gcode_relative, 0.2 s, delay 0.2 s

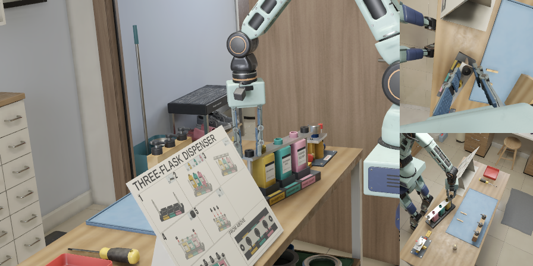R 447 -10 166, 0 0 -100, 88 48 0, 36. Base. Camera -252 1525 694, 46 -84 -27, -88 -46 -8

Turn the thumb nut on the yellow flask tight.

G91 G1 X0.0 Y0.0 Z0.0 A0.0 B0.0 C0.0 S0.3
